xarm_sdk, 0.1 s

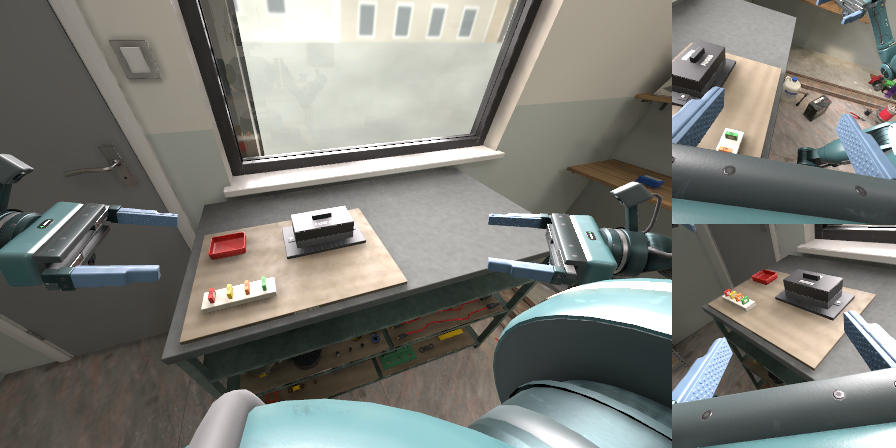R 270 -393 244, 74 62 -27, 65 -76 5, 110. L 422 117 282, -5 -94 -34, -100 4 3, 110. Base. Camera 109 -31 506, 72 -29 -62, -37 -93 0
right.set_servo_cartesian([269.6, -393.1, 244.1, 168.9, -74.3, 51.4])
right.set_gripper_position(850)
left.set_servo_cartesian([422.2, 117.5, 282.3, 175.3, -70.1, -87.8])
left.set_gripper_position(850)
base.move(0.0, 0.0, 0.0)

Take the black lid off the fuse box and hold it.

right.set_servo_cartesian([269.6, -394.0, 243.7, 169.0, -74.4, 51.3])
left.set_servo_cartesian([422.2, 116.5, 282.5, 175.3, -70.1, -87.8])
base.move(1.1, -13.3, 0.0)
